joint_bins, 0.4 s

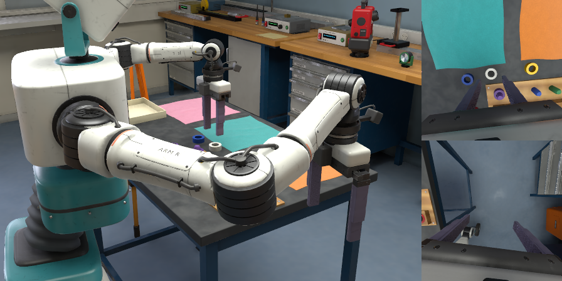R joints 86 58 -73 92 -92 104 -147, 485 -355 115, 0 0 -100, 0 -100 0, 128. L joints 83 56 -80 88 -94 94 45, 501 344 48, -1 0 -100, 23 -97 0, 61. Torso joints 351. Base. Camera -26 -1048 628, 32 86 -39, 93 -35 -2

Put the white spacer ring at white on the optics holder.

128 128 128 128 128 128 128 255 124 126 127 122 125 123 124 122 128 128 128 128
